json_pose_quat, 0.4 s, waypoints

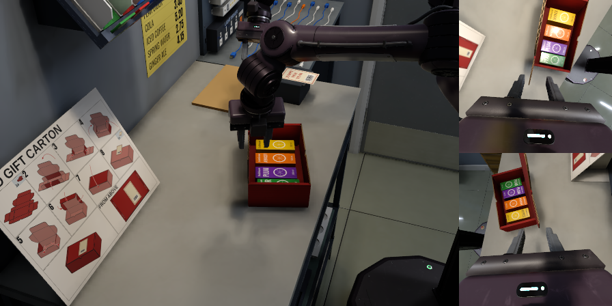R 580 -267 212, 15 59 -79, 96 -26 -1, 44. L 618 113 226, 0 -31 -95, -100 -2 1, 44. Base. Camera 727 1039 891, -5 -80 -60, -100 6 -1
{"right": {"position": [0.580, -0.267, 0.212], "rotation": [0.201, -0.754, -0.573, -0.252], "gripper": 0.044}, "left": {"position": [0.618, 0.113, 0.226], "rotation": [0.114, 0.707, -0.690, 0.110], "gripper": 0.044}, "base": [0.000, 0.000, 0.000]}

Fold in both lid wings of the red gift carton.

{"right": {"position": [0.589, -0.266, 0.214], "rotation": [0.233, -0.694, -0.633, -0.252]}, "left": {"position": [0.626, 0.112, 0.227], "rotation": [0.131, 0.664, -0.727, 0.117]}}
